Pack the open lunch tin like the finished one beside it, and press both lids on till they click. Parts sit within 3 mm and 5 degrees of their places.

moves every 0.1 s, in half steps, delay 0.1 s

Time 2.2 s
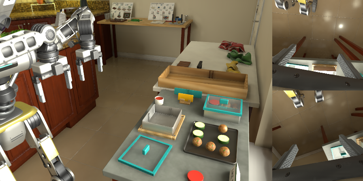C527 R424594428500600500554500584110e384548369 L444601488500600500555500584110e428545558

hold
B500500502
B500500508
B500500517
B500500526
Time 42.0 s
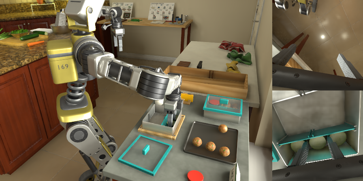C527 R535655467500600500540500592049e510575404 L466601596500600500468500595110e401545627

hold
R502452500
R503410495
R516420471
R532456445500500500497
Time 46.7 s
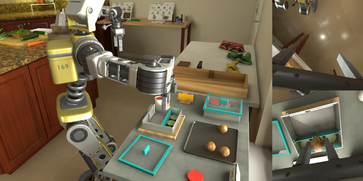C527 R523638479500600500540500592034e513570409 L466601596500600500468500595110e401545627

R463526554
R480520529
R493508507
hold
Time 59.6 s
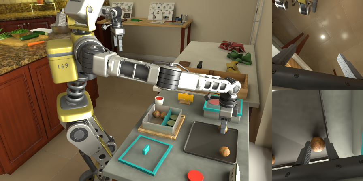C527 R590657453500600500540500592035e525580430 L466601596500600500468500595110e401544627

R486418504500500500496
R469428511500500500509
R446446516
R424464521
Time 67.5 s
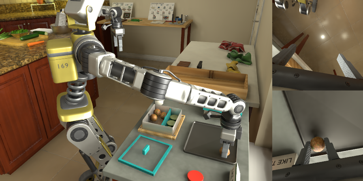C527 R580657416500600499540501592035e513578408 L466601596500600500468500595110e401544628

hold
R500466500
R498432502
R489418510
R479426521
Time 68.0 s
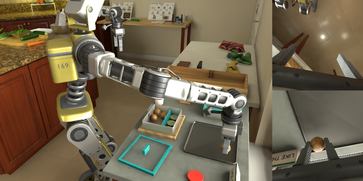C527 R579646417500600499540500592034e510573405 L466601596500600500468500595110e401544628

R459446538
R443466555
R431482567
R424492574
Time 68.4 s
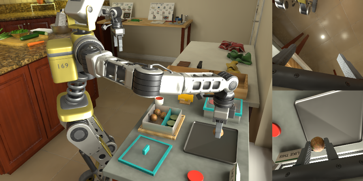C527 R568637428500600499540501592034e503570398 L466601596500600500468500595110e401544628

R420500576
R420502576e482496488
R420502576e489494496
R420500578e498496498
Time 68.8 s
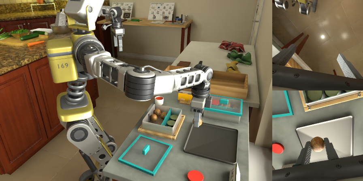C527 R552637442501600499540501592034e499570395 L466601596500600500468500595110e402544628

R420500578e504500501
R420502576e514498510
R420506576
R424508574
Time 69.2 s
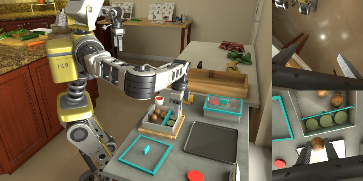C527 R533637461500600499540501592034e502570397 L466601596500600500468500595110e401544628

R436518562
R454528545
R475522524
hold
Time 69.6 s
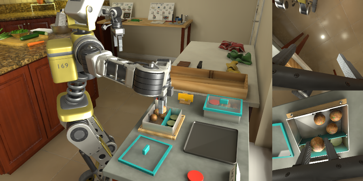C527 R523642471500600499540501592034e508571402 L466601596500600500468500595110e401544628

R498500502
R500498500502500500500
hold
hold
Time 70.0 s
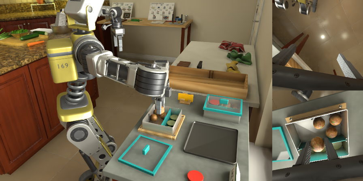C527 R522642471500600500540500592034e507571402 L466601596500600500468500595110e401544628

R500520502
R502538502
R502548500
R500548498e507510507
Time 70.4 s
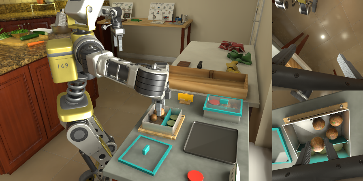C527 R523647471500600500540500592034e508573403 L466601596500600500468500595110e401544628

R500546500e510508511
R500542502
R503526508
R506508515
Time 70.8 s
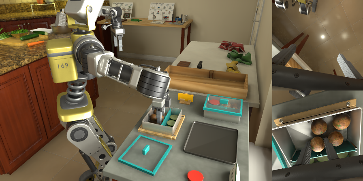C527 R523657471500600500540500592034e511575406 L466601596500600500468500595110e401544628

R509502519
R509502519
R506500511
hold
